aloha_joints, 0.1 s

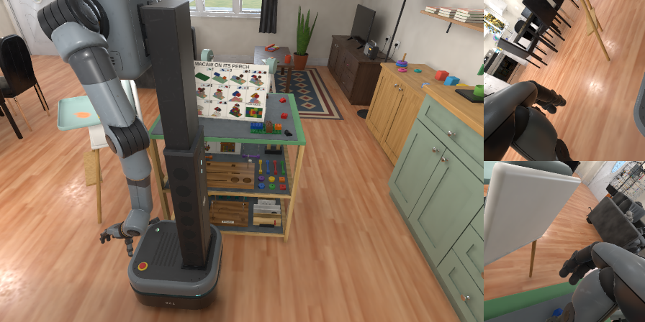R joints -14 94 -69 84 124 24 9, 141 -719 874, 0 1 -100, 71 -70 0, 59, tips 16 9 124, 27 84 125, 6 84 125, -13 40 67. L joints -28 23 -46 55 42 30 -40, 112 260 615, 20 14 -97, -85 52 -9, 96, tips 17 13 122, 29 -106 123, 6 -107 125, -18 -107 121. Torso joints 850. Base. Camera -387 907 1520, 4 -81 -59, -100 -7 2
[-0.488, 0.407, -0.796, 0.959, 0.734, 0.518, -0.702, 1.00, 0.017, 0.013, 0.122, 0.029, -0.106, 0.123, 0.006, -0.107, 0.125, -0.018, -0.107, 0.121, -0.248, 1.649, -1.201, 1.461, 2.160, 0.418, 0.150, 0.61, 0.016, 0.009, 0.124, 0.027, 0.084, 0.125, 0.006, 0.084, 0.125, -0.013, 0.040, 0.067, 0.850, 0.000, 0.000, 0.000]

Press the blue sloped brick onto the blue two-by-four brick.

[-0.487, 0.407, -0.797, 0.958, 0.734, 0.518, -0.701, 1.00, 0.017, 0.013, 0.122, 0.029, -0.106, 0.123, 0.006, -0.107, 0.125, -0.018, -0.107, 0.121, -0.274, 1.594, -1.201, 1.398, 2.084, 0.436, 0.209, 0.61, 0.016, 0.009, 0.124, 0.027, 0.084, 0.125, 0.006, 0.085, 0.125, -0.013, 0.040, 0.066, 0.850, 0.000, 0.000, 0.000]
